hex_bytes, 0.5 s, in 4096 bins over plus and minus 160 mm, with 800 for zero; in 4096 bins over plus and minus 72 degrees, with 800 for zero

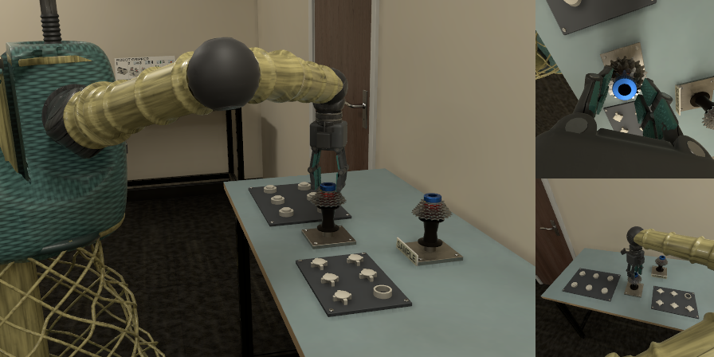R 136 413 1365, 0 100 0, 94 1 -35, 48. Base. Camera 564, -1 28 96, 100 3 0

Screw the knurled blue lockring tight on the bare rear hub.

8028067F98058001EE912800800800
